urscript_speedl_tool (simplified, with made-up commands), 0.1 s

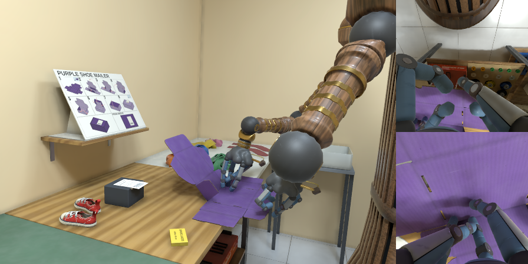R 169 442 1293, -25 97 -1, -95 -24 -17, 0, tips 0 29 160, 32 5 187, -1 37 190, -31 4 190. L 306 467 1046, -15 97 19, 37 24 -90, 15, tips 0 0 179, 34 0 132, 0 -34 132, -34 0 132. Base. Camera 471, 1 16 99, 100 -3 0

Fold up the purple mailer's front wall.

right: speedl(in_tool([0.000, 0.000, 0.000, 0.00, 0.00, 0.00]), a=5)
right: rq_move(255)
right: set_thumb([0.000, 0.000, 0.000])
right: set_index([0.000, 0.000, 0.000])
right: set_middle([0.000, 0.000, 0.000])
right: set_ring([0.000, 0.000, 0.000])
left: speedl(in_tool([0.027, -0.127, 0.094, 0.15, -0.03, -0.01]), a=5)
left: rq_move(236)
left: set_thumb([0.000, 0.000, 0.000])
left: set_index([0.000, 0.000, 0.000])
left: set_middle([0.000, 0.000, 0.000])
left: set_ring([0.000, 0.000, 0.000])
set_base([0.000, 0.000, 0.00])
